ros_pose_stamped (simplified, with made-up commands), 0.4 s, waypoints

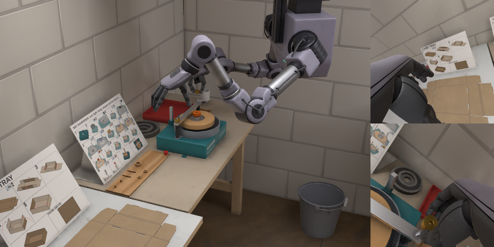R 389 -414 237, 0 0 -100, 86 -51 0, 23, tips 15 27 124, 22 65 125, 5 65 125, -12 42 56, -28 40 51. L 593 425 528, 0 0 -100, -100 0 0, 96, tips 15 12 123, 26 -105 124, 5 -106 125, -16 -106 122, -40 -102 103. Base. Camera 726 1995 1202, -10 -90 -43, -99 12 -1
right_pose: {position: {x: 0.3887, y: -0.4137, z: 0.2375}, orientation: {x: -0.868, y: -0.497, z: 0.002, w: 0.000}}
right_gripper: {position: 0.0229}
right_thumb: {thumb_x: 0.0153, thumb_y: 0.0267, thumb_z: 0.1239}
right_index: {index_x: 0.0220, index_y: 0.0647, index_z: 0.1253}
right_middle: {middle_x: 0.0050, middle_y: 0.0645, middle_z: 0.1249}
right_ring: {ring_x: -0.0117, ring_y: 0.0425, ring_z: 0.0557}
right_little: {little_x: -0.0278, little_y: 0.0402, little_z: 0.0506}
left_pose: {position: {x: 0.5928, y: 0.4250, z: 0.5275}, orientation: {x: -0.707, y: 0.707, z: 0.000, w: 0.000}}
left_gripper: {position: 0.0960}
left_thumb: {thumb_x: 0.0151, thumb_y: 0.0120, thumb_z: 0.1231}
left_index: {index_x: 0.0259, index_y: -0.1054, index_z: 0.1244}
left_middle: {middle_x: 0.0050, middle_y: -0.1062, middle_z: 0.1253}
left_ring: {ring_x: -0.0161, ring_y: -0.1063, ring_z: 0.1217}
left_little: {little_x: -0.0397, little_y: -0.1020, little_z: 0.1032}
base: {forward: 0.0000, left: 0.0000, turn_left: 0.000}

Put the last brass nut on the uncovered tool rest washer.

right_pose: {position: {x: 0.3872, y: -0.4169, z: 0.2355}, orientation: {x: -0.868, y: -0.497, z: 0.002, w: 0.000}}
right_gripper: {position: 0.0082}
right_thumb: {thumb_x: 0.0162, thumb_y: 0.0375, thumb_z: 0.1211}
right_index: {index_x: 0.0221, index_y: 0.0591, index_z: 0.1239}
right_middle: {middle_x: 0.0050, middle_y: 0.0599, middle_z: 0.1231}
right_ring: {ring_x: -0.0116, ring_y: 0.0425, ring_z: 0.0556}
right_little: {little_x: -0.0276, little_y: 0.0403, little_z: 0.0505}
left_pose: {position: {x: 0.5927, y: 0.4247, z: 0.5273}, orientation: {x: -0.707, y: 0.707, z: 0.000, w: 0.000}}
left_thumb: {thumb_x: 0.0150, thumb_y: 0.0120, thumb_z: 0.1231}
